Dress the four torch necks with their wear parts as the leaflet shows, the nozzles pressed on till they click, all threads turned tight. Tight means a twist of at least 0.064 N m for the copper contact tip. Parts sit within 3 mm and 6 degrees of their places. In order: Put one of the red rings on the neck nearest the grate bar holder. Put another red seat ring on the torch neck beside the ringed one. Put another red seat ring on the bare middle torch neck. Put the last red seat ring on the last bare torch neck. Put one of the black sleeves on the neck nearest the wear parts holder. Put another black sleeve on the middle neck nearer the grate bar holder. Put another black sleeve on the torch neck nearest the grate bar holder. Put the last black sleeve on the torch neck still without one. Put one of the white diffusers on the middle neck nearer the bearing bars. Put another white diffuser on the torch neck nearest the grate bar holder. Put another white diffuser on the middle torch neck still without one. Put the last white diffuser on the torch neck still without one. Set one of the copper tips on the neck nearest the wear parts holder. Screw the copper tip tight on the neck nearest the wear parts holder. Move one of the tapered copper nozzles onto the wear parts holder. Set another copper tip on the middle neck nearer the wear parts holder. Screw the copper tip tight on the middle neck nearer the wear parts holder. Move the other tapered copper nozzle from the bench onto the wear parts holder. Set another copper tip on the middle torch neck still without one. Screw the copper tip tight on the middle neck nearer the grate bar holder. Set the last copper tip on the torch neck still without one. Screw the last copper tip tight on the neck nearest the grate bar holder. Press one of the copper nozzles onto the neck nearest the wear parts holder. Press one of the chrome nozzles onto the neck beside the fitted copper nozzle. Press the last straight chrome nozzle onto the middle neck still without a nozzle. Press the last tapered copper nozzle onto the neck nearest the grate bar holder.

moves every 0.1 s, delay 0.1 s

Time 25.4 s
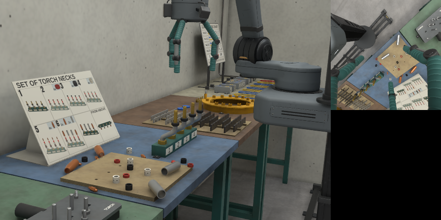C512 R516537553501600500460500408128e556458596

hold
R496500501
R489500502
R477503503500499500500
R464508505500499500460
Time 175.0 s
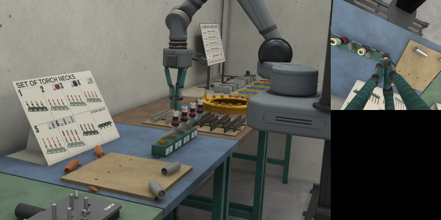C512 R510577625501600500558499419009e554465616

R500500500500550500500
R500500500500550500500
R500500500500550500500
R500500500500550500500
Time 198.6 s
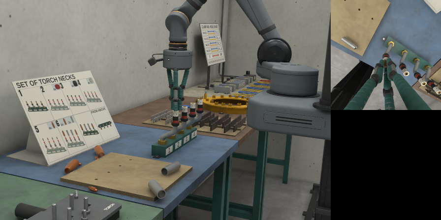C512 R510578625501600499422501563010e553465616

hold
hold
hold
hold
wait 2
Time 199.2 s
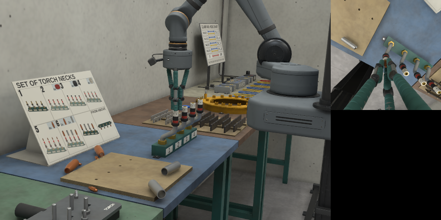C512 R510578625501600499422501563012e553465616

hold
hold
hold
hold
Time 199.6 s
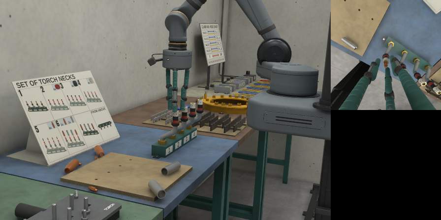C512 R510578625501600499422501563034e553465616

hold
R501500500500482500500
R501500500500464500500
R500500500500458500500
R500500500500458500500
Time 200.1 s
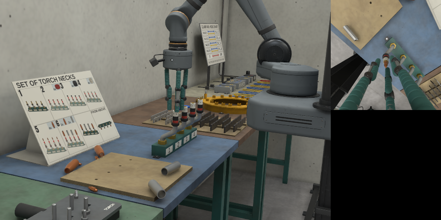C512 R510578625501600500405501533034e553465616

R500500500500458500500
R500499500499461500500
R500493500499476500500
R500485500500491500500
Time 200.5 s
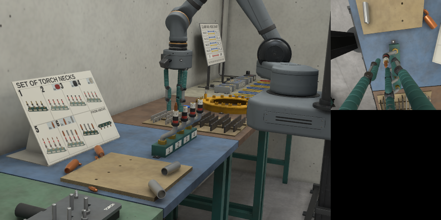C512 R510578625501600499403501474034e553465616

R499473500500495500500
R495465500500494501500
R484472499500491502500
R472484498499488502522
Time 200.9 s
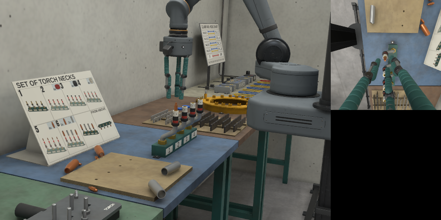C512 R509565625499600499406499465034e559461615

R459495498499485501500
R451504497500483502500
R449511496500482503500
R451515496500482504500e463522502
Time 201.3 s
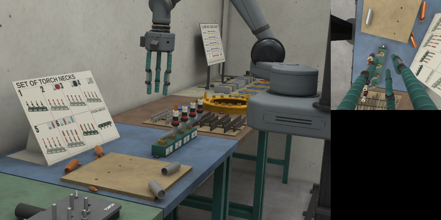C512 R490564624497600498417496444051e548464615

R453520497501482504500
R455525498501482505500
R456530497501482505500
R460534497501482505500
